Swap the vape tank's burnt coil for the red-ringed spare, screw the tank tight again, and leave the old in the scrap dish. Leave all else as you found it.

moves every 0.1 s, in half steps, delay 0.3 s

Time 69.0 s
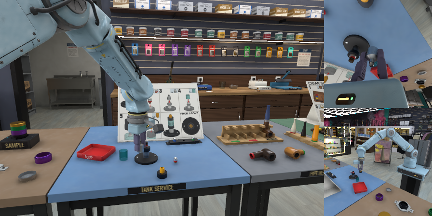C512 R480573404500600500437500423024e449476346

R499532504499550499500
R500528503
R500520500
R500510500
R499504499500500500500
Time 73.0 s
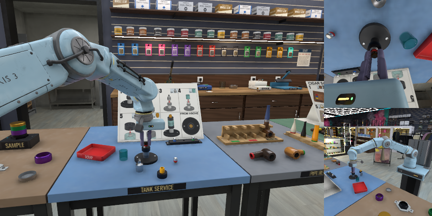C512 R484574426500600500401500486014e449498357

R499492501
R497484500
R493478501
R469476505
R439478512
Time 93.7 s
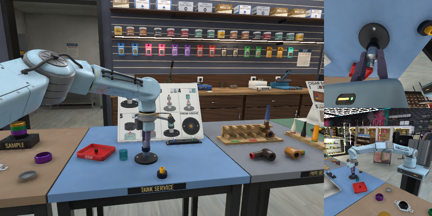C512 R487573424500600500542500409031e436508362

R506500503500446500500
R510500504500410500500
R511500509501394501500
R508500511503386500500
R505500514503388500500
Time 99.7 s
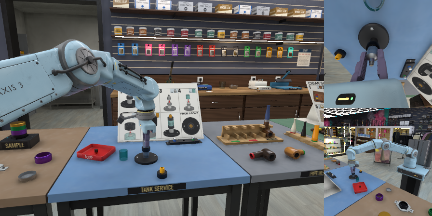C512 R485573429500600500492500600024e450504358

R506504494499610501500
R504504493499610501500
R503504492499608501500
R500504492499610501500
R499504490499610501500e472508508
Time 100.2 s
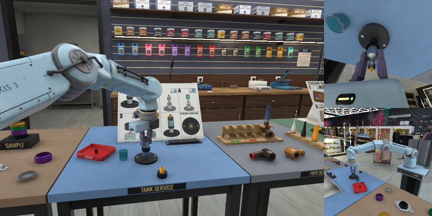C512 R488573428500600500581500559024e447505359

R497504491499610501500
R494504491499610501500
R493504493499610501500
R492504494499612501500
R493504496499588501500
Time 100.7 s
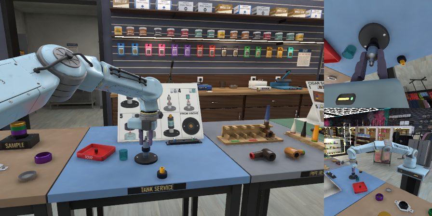C512 R488573425500600500592500461024e440506361

R496502499499546501500
hold
hold
R501502501500498500510
R501502501500498500509
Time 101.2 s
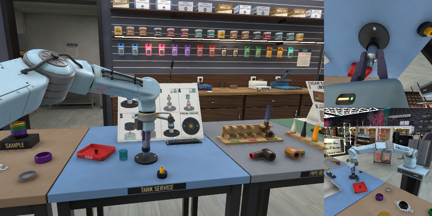C512 R487573423500600500542500409024e436508362

hold
hold
R500502503500494500500
R506502503500458500500
R510502504501416501500
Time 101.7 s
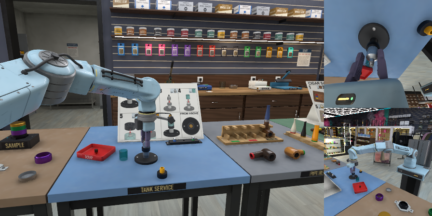C512 R487573423500600500542500409033e436508362

R511502509501392501500
R508500511503382500500
R506500511503384500500
R503500511500388500500
R500500514500390500500
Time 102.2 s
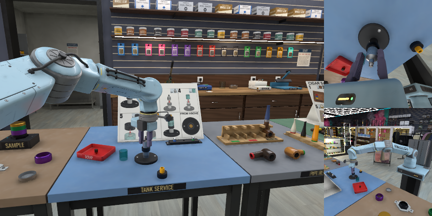C512 R488573425500600500588500452033e442506360

R497500514501392501500
R494500511503392500500
R491500511503392500500
R489500508500392500500
R489500506500392500500
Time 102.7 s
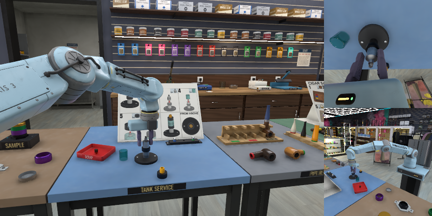C512 R488573428500600500585500552033e448507359

R487498504501390499500
R484498501501390499500
R486500497500392500500
R487502496501390501500
R489500491501390501500
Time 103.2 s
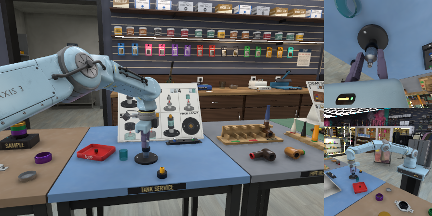C512 R485573430500600500500500600033e450505358

R490498490501390499500
R492500489501392499500e501476493
R494500489501392499500
R496500487501392501500
R500498486501390501500
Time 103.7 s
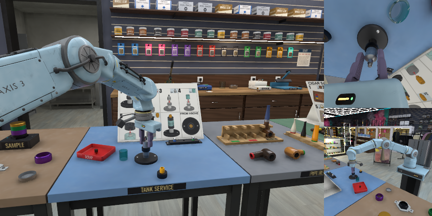C512 R482573428500600500414500550033e452499356

R503500486501390499500
R504500487501390499500
R509498489503392500500
R511500492501392501500
R511500492501394501500
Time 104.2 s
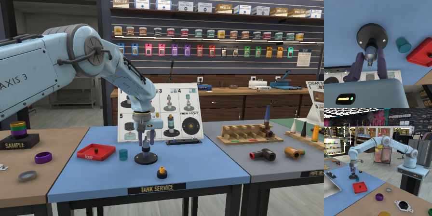C512 R482574425500600500412500452033e457494353

R513500496503394500500
R514500497503396500500
R513500502500396500500
R511500506500400500500
R508500506503408500496
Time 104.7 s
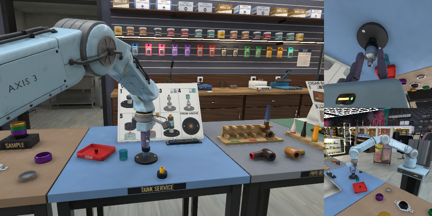C512 R485573423500600500494500400033e465494350

R506500506503446500500
R500502503500482500486
R499502501
hold
R499500501
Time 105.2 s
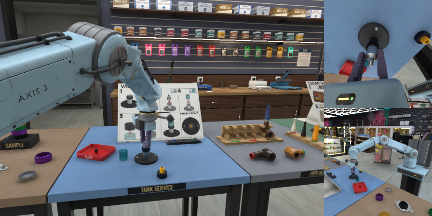C512 R487573424500600500561500421027e468496349

R497500500500510500493
R494500500500546500504
R490500498499582501500
R487502498499598501500
R489502500499602501500
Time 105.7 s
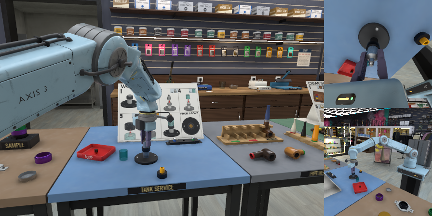C512 R487573424500600500555500417024e467496349

R487502501497604500500
R487502504497606500500
R489502506497604500500
R490502507497608500500
R491502508497610500500
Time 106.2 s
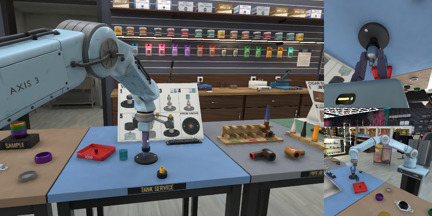C512 R485573424500600500467500406024e461494351

R493502510497610500500
R494502511499612501500
R497502511499610501500
R500502511497608503500
R501502510497610503500
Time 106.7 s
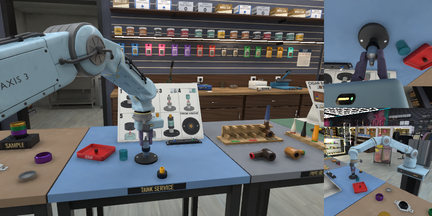C512 R483573426501600500402501479024e454496354

R504502510499608501500
R506502509499610501500
R507502507499608501500
R507502504499608501500
R508502503499610501500
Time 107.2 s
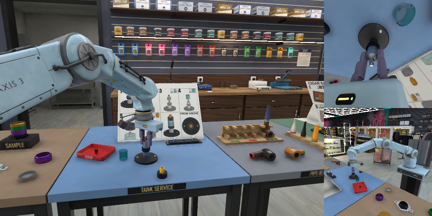C512 R484573429500600500431500573024e451502357

R508502500499610501500
R508502500499608501500
R509502497499610501500
R507502496499610501500
R506502494499608501500
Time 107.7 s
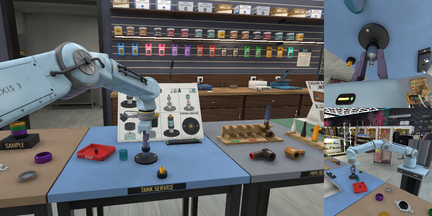C512 R486573429500600500525500597024e449506359

R504502493499610501500
R503502492499610501500
R500502492499612501500
R497502491499614501500
R494502491499614501500
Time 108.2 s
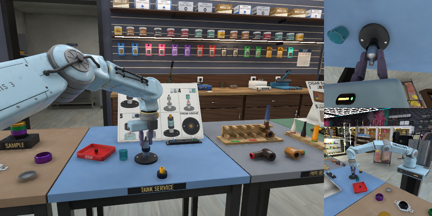C512 R488573427500600500596500527024e445506360

R494502491499606501500
R494502494499592501500e473514507
R494502497499572501500
R496502499500552500500
R497502500500532500500
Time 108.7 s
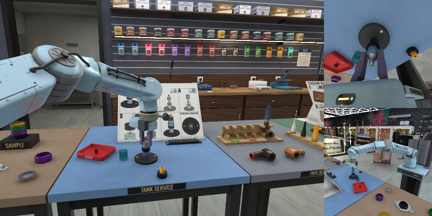C512 R488573424500600500574500433024e438507361

R497502500
R499502501500504500500
hold
hold
R500500500
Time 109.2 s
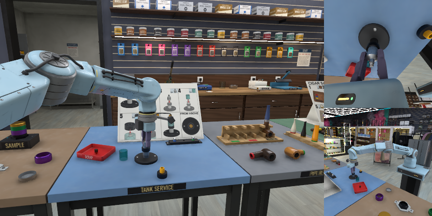C512 R487573424500600500547500412024e436508362

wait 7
R500500500500500500512
hold
hold
hold
hold
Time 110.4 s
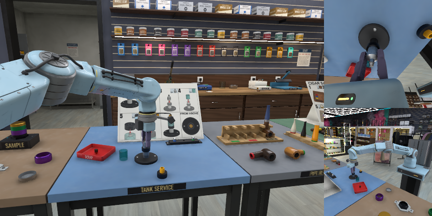C512 R487573424500600500547500412034e436508362

R500498497
R501494496
R500482497
R500470500
R500458500
R499452501500490500500
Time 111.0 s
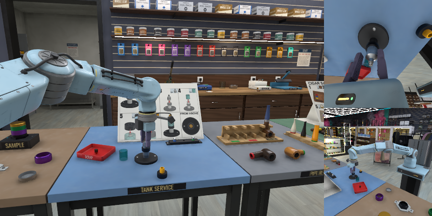C512 R487572423500600500547500412036e435507361

R489460503500452500500
R474472508500414500500
R460486511500396500500
R448498512500394500508
R443512514500394500500
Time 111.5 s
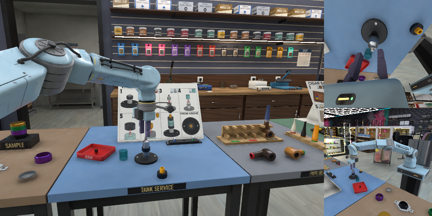C512 R485562424500600500567500426036e435500359

R445524515501394501500
R456540515501394501500
R464548515500394500500
R476548515500396500500
R480542514501394501500
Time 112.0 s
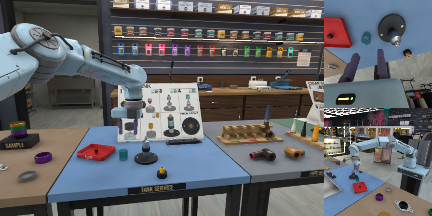C512 R472565427500600500599500517044e432496359

R484532510501394501500
R486524508503404500500
R491514506501444499500
R497506503500482500500
hold
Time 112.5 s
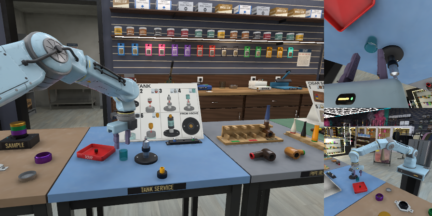C512 R466576431500600500540500592044e435500360

hold
hold
hold
hold
R501516499
R503530497
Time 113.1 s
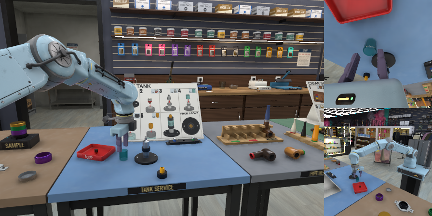C512 R465577431500600500525500597044e436501360

R503532497
R501522499
R499514499
R499508499500500500493
R497502497
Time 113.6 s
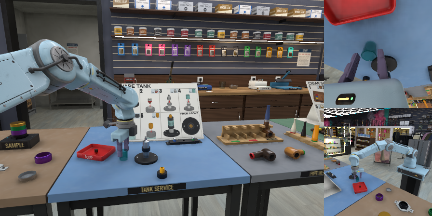C512 R465583431500600500525500597044e436504361

R500500497500500500486
hold
hold
R500500500
hold
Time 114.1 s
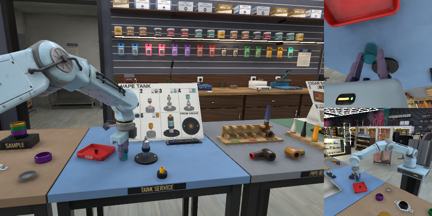C512 R465584430500600500525500597033e436503361

hold
R500488500
R499472499500494500500
R497446500500466500500
R496424501500434500500
R508404500501418499500
R527398499501416499500
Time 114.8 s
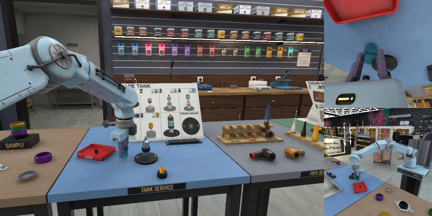C512 R465578430500600500515500599032e436500359

R555424496500418500500
R576460495500416500500
R569494494501416501500
R548512492501422501500
R523514495500452500500
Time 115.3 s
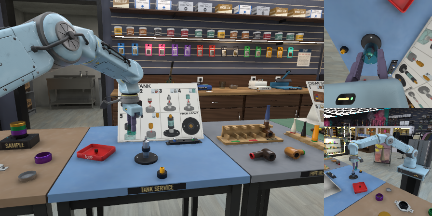C512 R475557430500600500441500581032e446492355

R507508499
hold
hold
hold
hold
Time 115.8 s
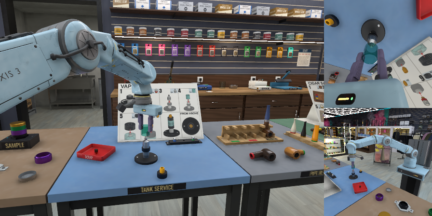C512 R482559429500600500416500554032e452494354

hold
R500524500
R500546500
R500552500
R500538500
R497530500
R499520501
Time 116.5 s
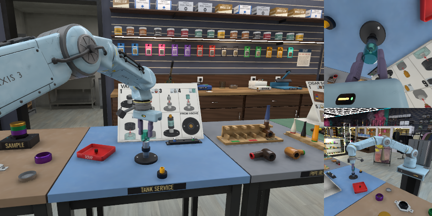C512 R482566429500600500416500554033e452497355

R499510501
R500508500
hold
R499502499
hold
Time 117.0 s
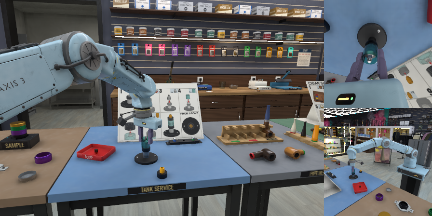C512 R482571429500600500416500554032e453499356

hold
R499502501500500500512
hold
hold
hold
hold
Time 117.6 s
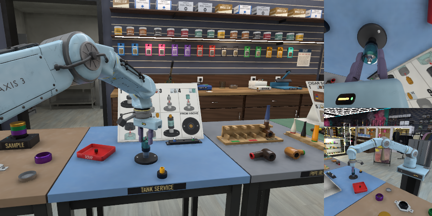C512 R482572429500600500416500554041e452499356

R499496501
R496492501
R496486501
R499478501
R501468501
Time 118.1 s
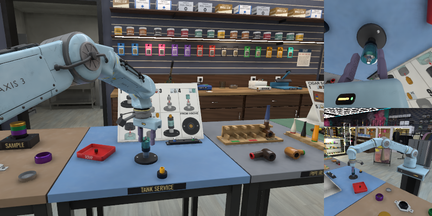C512 R481571429500600500416500554044e452499356

R503464494500494500500
R515470466500472500500
R528476437500448500500
R539484411501432501500
R546498396501424501500
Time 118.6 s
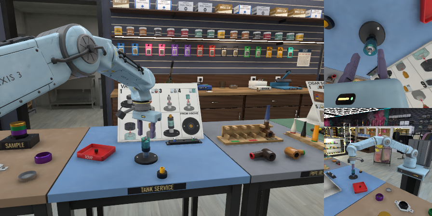C512 R482564426500600500411500546044e452492353

R551522392501422499500
R546550402501420499500
R536570423500416500500
R523570452500416500500
R512550478500434500500
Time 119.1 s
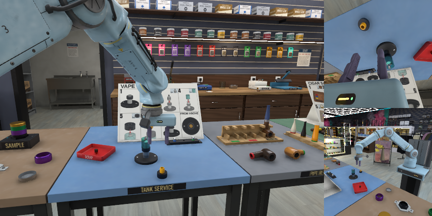C512 R494567400500600500402500478044e464473338

R504526490500466500500
hold
R500500500
hold
R500500500500500500500
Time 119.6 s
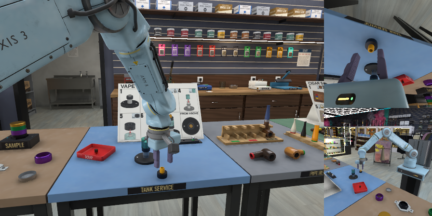C512 R498578393500600500423500436044e472476336

R500500500
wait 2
R499506501
R497514503
R497526503
R499534501
R500534500
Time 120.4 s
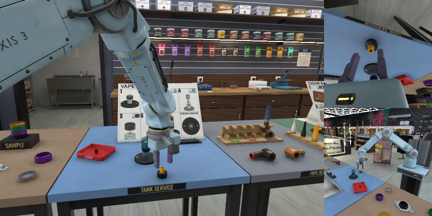C512 R497579393500600500423500436044e472477336

R500528500
R501520501
R503510503501500499493
R504504501
R501502501500500500486
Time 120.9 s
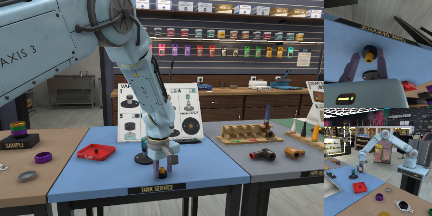C512 R497587394500600500423500436044e473482339

hold
hold
hold
R500500500500500500494
hold
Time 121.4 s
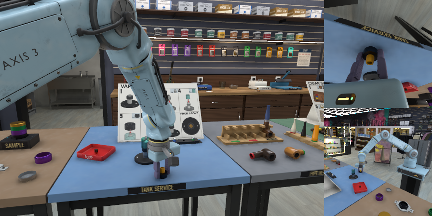C512 R498588394500600500423500436032e474482339

hold
R500488500
R500474500500494500500
R501450499500466500500
R503426500500436500500
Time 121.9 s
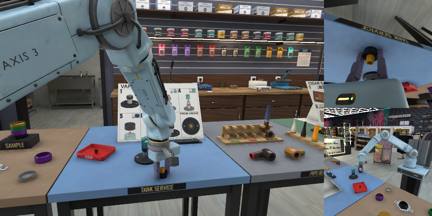C512 R498587394500600500423500436031e473482339

R500408514500422500500
R490404535500418500500
R478424561500418500500
R468448582501418501500
R464476592501418501500
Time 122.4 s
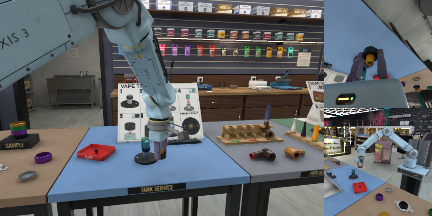C512 R497567397500600500468500405031e474473332

R465496590500420500500
R472510575500420500500
R482518554503424500500
R494514525503452500500
R498506510
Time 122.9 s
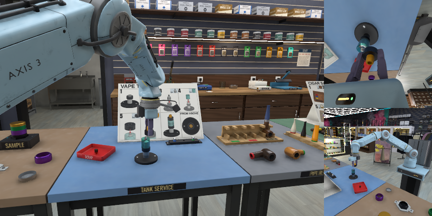C512 R489561420500600499543499410031e470488344

R500502503
hold
hold
hold
hold
R500506500
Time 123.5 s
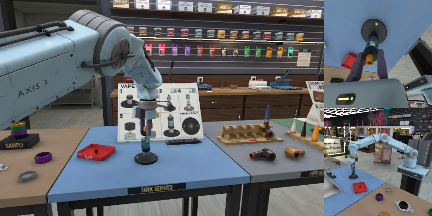C512 R488563423500600500561500421031e470492346

R500512500
R500514500
R500510500
R500506500
R500506500500506500500
R494504497499540501500
R489500497500576500500
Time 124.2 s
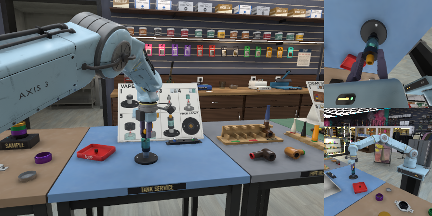C512 R488565423500600500561500421031e470493347

R486500497500592500500
R486500500499598501500
R484500501497602500500
R486502503497602500500
R486502505497606500500
